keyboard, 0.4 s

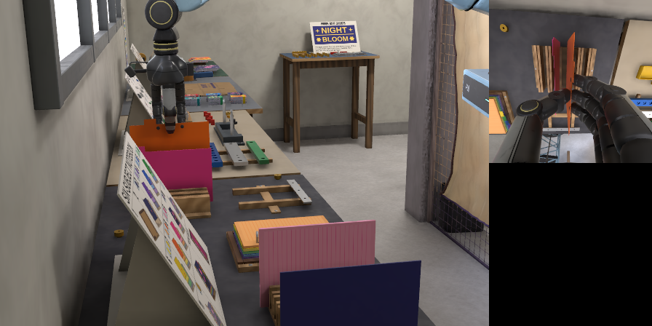R -196 315 1591, -1 100 5, -15 -5 99, 0, tips 0 -10 175, 30 8 178, 0 9 178, -30 9 177. Camera 526, -1 26 97, 100 2 0

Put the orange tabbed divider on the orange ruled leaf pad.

> d21 r92 s22 k3 index 0 -1 -1 ring 0 -1 0
